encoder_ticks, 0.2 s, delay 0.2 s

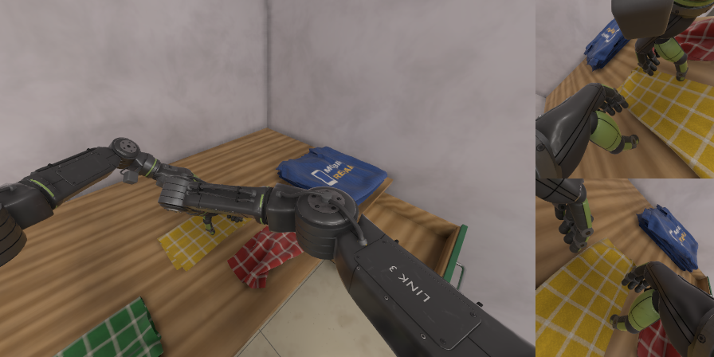R joints 87 -21 -97 53 56 -96 111, 529 141 823, 1 2 -100, 81 -59 0, 58, tips 15 11 124, 21 83 125, 4 84 125, -13 84 121, -28 86 110. L joints 89 42 -95 54 133 -66 -64, 603 256 850, -3 -12 -99, -41 91 -10, 52, tips 15 -13 124, 21 -80 125, 4 -80 125, -13 -80 122, -28 -83 110. Torso joints 311. Base. Head 0 36. Camera 111 3 1295, 81 0 -59, 0 -100 0
3037,1814,949,2649,2685,961,3306,58,15,11,124,21,83,125,4,84,125,-13,84,121,-28,86,110,3056,2529,968,2662,3556,1300,1323,52,15,-13,124,21,-80,125,4,-80,125,-13,-80,122,-28,-83,110,311,0,0,2048,2048,2458

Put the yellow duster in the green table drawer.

2995,1817,958,2651,2633,983,3287,58,15,11,124,21,83,125,4,84,125,-13,84,121,-28,86,110,3057,2529,968,2663,3556,1300,1323,53,15,-13,124,21,-80,125,4,-80,125,-13,-81,122,-28,-83,110,310,0,0,2048,2048,2459
